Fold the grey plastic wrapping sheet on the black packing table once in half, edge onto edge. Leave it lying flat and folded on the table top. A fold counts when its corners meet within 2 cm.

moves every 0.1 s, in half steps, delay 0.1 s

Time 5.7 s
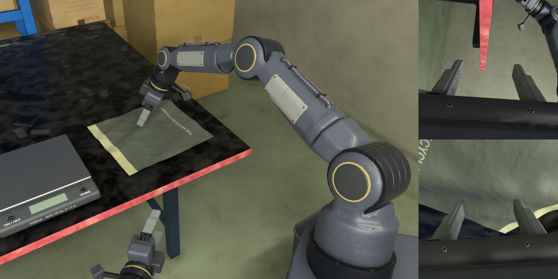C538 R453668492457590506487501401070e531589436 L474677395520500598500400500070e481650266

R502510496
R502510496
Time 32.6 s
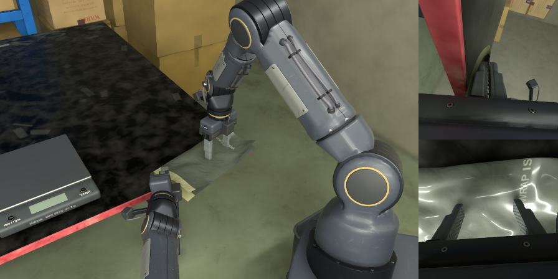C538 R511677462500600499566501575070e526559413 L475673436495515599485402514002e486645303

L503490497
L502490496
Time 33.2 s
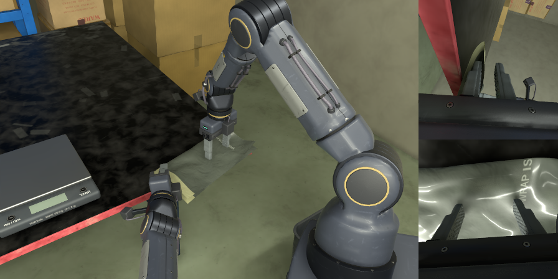C538 R511677462500600499566501575070e526559413 L475671434495515599484402514018e485645300

L505490441
L506488434
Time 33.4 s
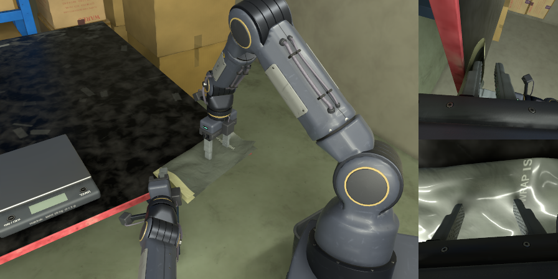C538 R511677462500600499566501575070e526559413 L475670428495515599484402514018e484647295

L507488431
L505488429500500500532
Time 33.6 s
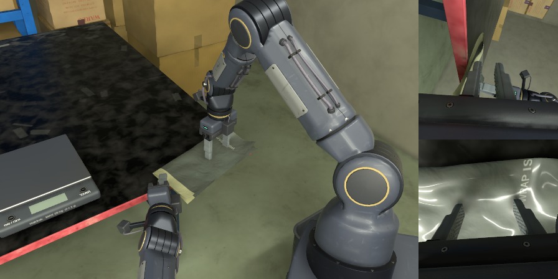C538 R511677462500600499566501575070e526559413 L476669421495515599484402514018e483650287

L505490435
L504492444
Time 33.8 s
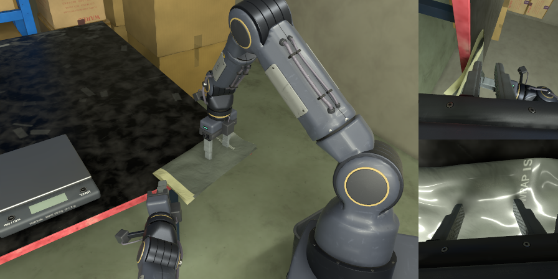C538 R511677462500600499566501575070e526559413 L476668414495515599484402514018e482651279

L504494468
L502496487
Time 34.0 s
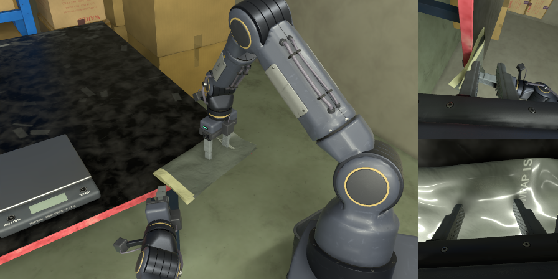C538 R511677462500600499566501575070e526559413 L476667408495515599484402514030e482652273

hold
hold
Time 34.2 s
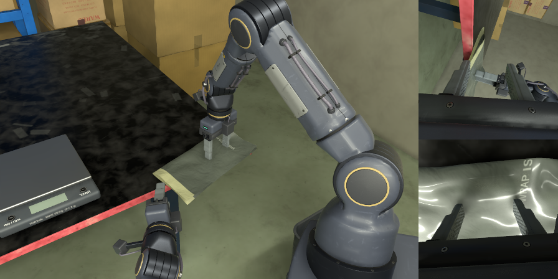C538 R511677462500600499566501575070e526559413 L477667408495515599484402514050e482652272

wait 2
R496500501500502500500
R481502508500508500500
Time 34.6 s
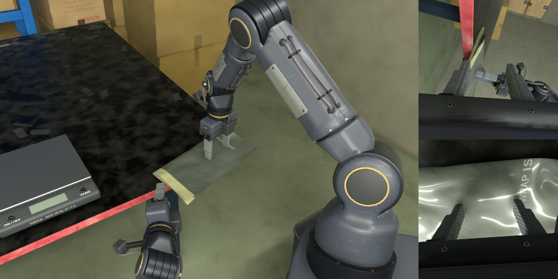C538 R511677462500600499566501575070e526559413 L477667408495515599484402514050e482652272

R466502513498514501500
R456502517498518501500
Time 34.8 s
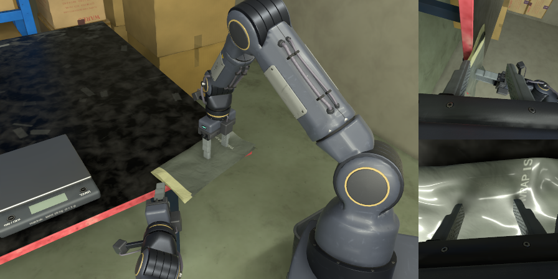C538 R510677463500600499568501573070e524560413 L477667408495515599484402514050e482652272

R452502520500520500500
R449500520500522500500
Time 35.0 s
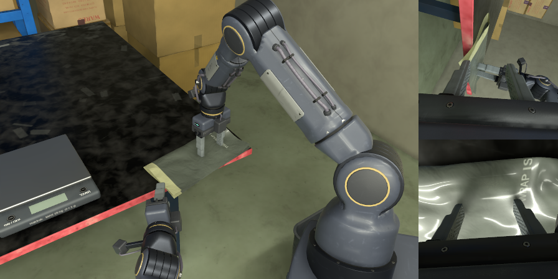C538 R505677465500600499573501568070e522563413 L477667408495515599484402514050e482652272

R450500519498520501500
R462500514498516501500
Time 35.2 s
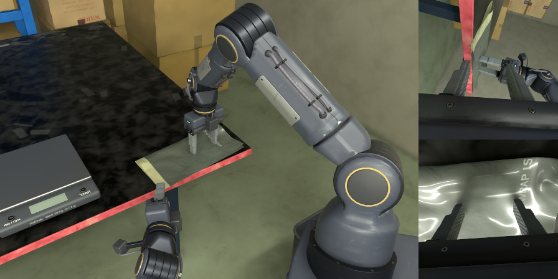C538 R500677467500600499578500562070e519566412 L476667408495515599484402514050e482652272

R477500510500512503500
R489500502
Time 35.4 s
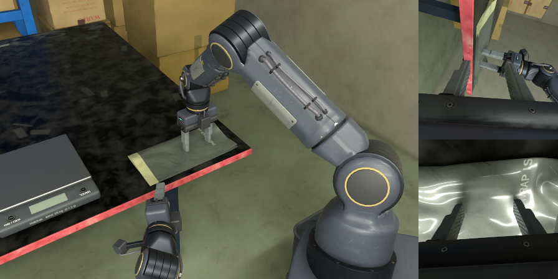C538 R495677469500600499582501557070e517569413 L476667408495515599484402514050e482652272

R497500500
hold
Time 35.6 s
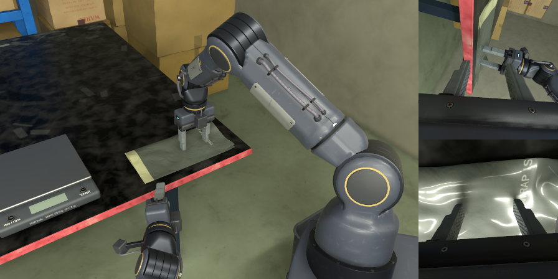C538 R494677470499600499583501555070e516570413 L477667408495515599484402514050e482652272

hold
hold
R502482496
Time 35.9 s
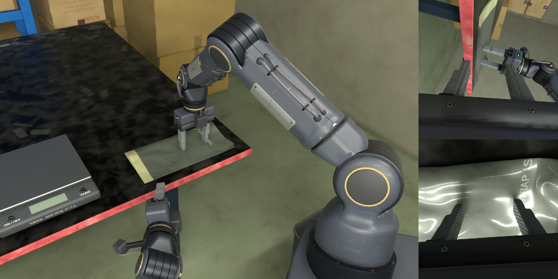C538 R494677470499600499583501555070e516570413 L477667408495515599484402514050e482652272

R502458496500500500500e493488480
R503430495e486480462
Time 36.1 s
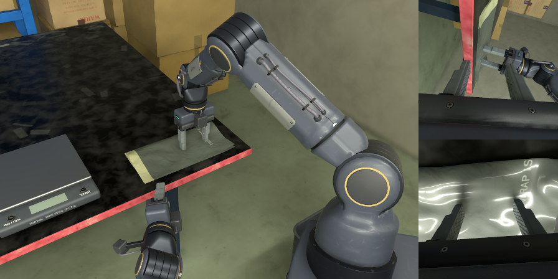C538 R494676470499600499583501555070e516569412 L476667408495515599484402514050e482652272

R505414490e488472452
R513406481e503458455
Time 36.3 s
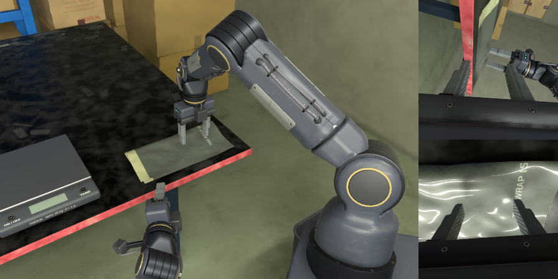C538 R494667470499600499583501555070e515565405 L476667408495515599484402514050e482652272

R519408470e518446456
R527414461e515448447
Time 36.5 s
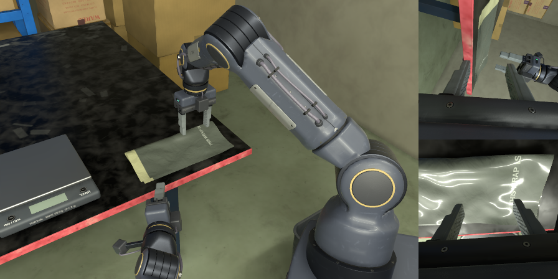C538 R495657467499600499583501555070e517559400 L476667408495515599484402514050e482652272

R532430457e515456447
R519460470
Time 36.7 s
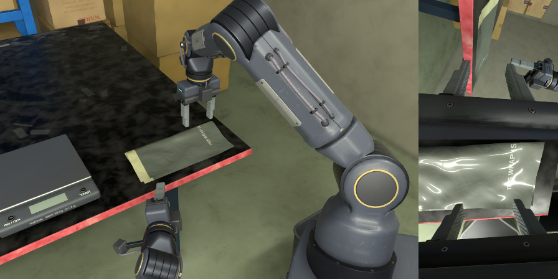C538 R497650464499600499583501555070e517556397 L477667408495515599484402514050e482652272

R508486488
hold
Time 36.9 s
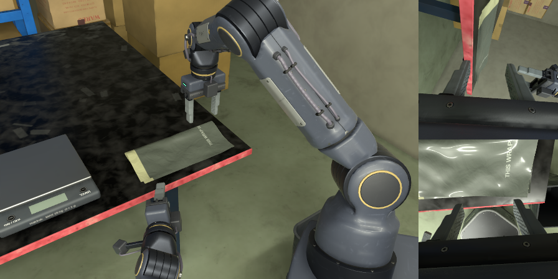C538 R500645461499600499583501555070e519552393 L477667408495515599484402514050e482652272

hold
hold
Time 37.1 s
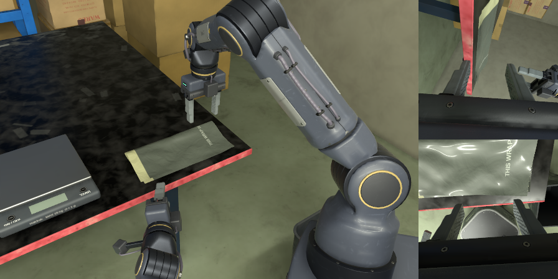C538 R500645461499600499583501555070e519552393 L476667408495515599484402514050e481652272

hold
hold
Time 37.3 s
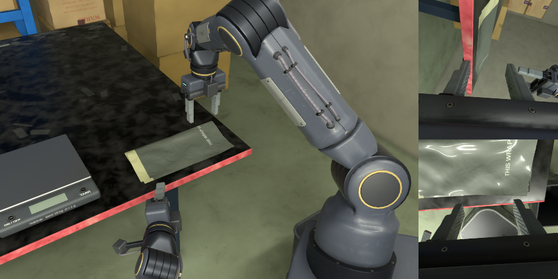C538 R500645461499600499583501555070e519552393 L476667408495515599484402514050e481652272

hold
hold
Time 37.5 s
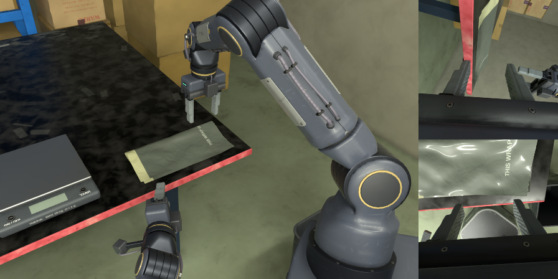C538 R500645461499600499583501555070e519552393 L477667408495515599484402514050e481652272

hold
hold
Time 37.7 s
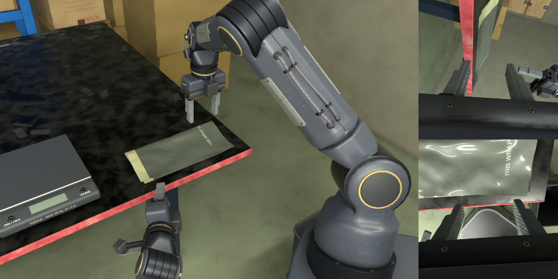C538 R500645461499600499583501555070e519552393 L477667408495515599484402514050e481652272

hold
hold
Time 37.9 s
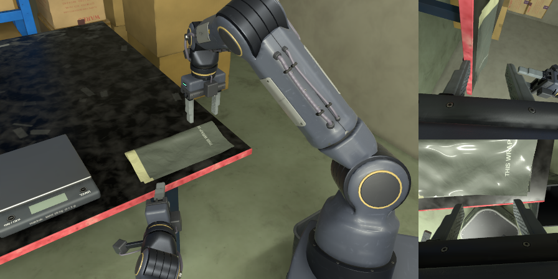C538 R500645461499600499583501555070e519552393 L477667408495515599484402514050e482652272

done
